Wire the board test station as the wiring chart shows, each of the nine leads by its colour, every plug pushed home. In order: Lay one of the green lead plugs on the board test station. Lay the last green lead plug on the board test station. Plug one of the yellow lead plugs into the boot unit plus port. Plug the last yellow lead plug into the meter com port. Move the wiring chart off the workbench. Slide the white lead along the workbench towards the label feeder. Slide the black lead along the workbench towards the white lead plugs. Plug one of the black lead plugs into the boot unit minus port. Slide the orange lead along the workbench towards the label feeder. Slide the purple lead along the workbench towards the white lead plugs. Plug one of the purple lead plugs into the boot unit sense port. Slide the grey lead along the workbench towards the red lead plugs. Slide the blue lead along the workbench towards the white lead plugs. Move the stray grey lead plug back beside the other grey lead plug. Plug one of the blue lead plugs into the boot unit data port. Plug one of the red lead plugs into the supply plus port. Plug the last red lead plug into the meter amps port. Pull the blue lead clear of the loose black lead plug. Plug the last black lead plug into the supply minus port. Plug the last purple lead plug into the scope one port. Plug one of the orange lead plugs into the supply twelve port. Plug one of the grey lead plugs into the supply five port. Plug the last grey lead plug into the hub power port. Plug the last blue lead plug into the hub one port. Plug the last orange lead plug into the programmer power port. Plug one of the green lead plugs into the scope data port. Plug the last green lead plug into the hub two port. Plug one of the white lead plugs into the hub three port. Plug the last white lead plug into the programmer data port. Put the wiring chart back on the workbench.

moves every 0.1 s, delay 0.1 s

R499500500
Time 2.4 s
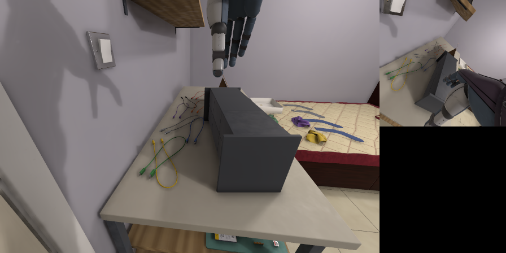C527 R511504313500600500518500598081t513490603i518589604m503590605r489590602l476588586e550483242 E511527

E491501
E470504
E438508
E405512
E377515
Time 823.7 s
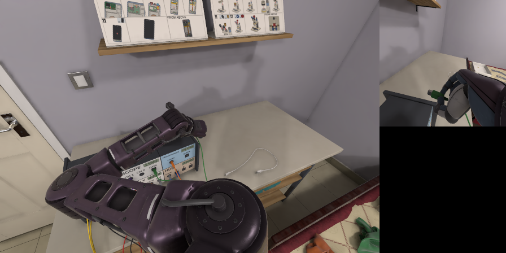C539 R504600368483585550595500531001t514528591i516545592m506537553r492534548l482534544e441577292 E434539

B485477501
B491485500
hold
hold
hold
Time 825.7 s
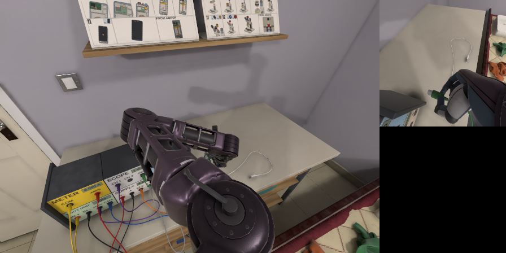C539 R519632352429566525571564530000t514528591i516545592m506537553r492534548l482534544e473561335 E434539

R477544481485496527500e566486529
R470541483485496527500
R468537486485496525500e570494516
R473528490488497519500e596481510
R480520493491498513500e604481500
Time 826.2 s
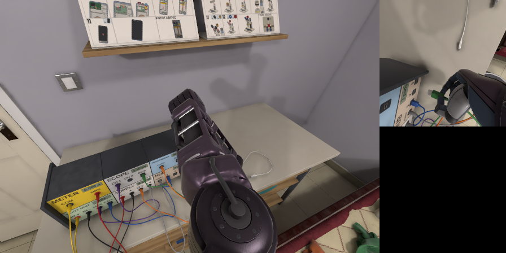C539 R506649345407535509536592516000t514528591i516545592m506537553r492534548l482534544e499558344 E434539

R485517493493498509500e586500491
R485517492493497508500
R481518494493497509500
R474524499491498513500
R470527505491498514500e537552476
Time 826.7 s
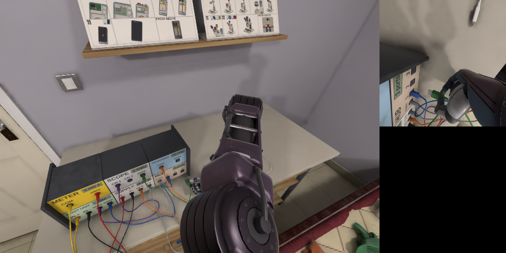C539 R496657343402518502518598506000t514528590i516545592m506537553r492534548l482534544e538558341 E434539

R475521513493499509500e511541487
R482512516496499504500
R490504512
hold
hold
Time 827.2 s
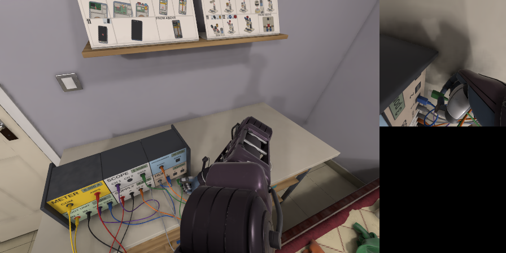C539 R487664348400506500506600497000t514528590i516545592m506537553r492534548l482534544e546574334 E434539

R497499503
R494499507
R492499509
R492499508
R495499505
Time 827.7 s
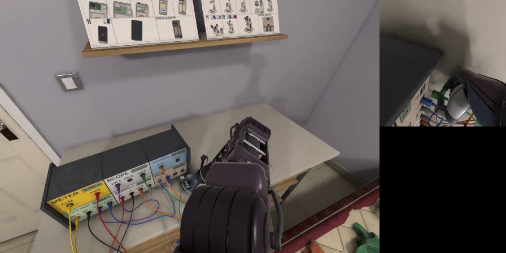C539 R484664352400506500506600497000t514528591i516545592m506537553r492534548l482534544e545575335 E434539

hold
hold
R499500499
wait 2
R500499500
hold
R500498502
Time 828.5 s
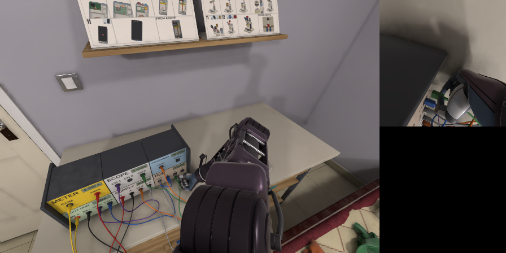C539 R484664352400506500506600497000t514528591i516545592m506537553r492534548l482534544e544575335 E434539

R499499503
R498499503
R497500502
R497499502499500500500
R497499503497500499500
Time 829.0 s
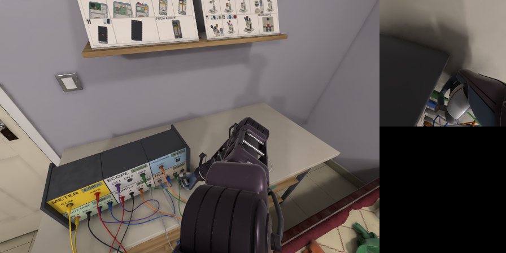C539 R483664354400506500506600497000t514528591i516545592m506537553r492534548l482534544e544576335 E434539

R497498504497500498500
hold
R499500499501500501500
R499500498502500502500
R499500499502500501500
